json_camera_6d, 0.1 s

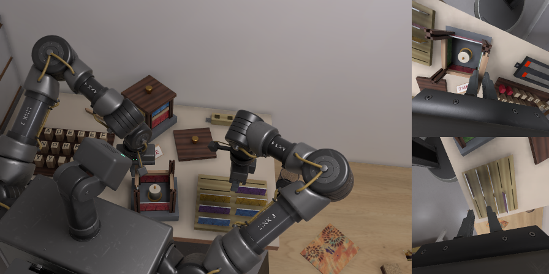R 87 138 1304, -10 65 76, 12 -75 65, 28. L -214 110 1344, -10 61 79, -99 1 -13, 11. Base. Camera 1266, 10 -65 -76
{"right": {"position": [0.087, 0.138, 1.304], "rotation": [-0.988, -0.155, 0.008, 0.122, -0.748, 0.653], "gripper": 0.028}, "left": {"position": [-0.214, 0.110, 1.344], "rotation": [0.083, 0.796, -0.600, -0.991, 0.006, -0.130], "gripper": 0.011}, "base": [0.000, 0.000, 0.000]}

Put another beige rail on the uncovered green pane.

{"right": {"position": [0.087, 0.138, 1.304], "rotation": [-0.988, -0.155, 0.008, 0.122, -0.747, 0.653], "gripper": 0.028}, "left": {"position": [-0.215, 0.112, 1.348], "rotation": [0.082, 0.801, -0.593, -0.991, 0.005, -0.131], "gripper": 0.000}, "base": [0.000, 0.000, 0.000]}
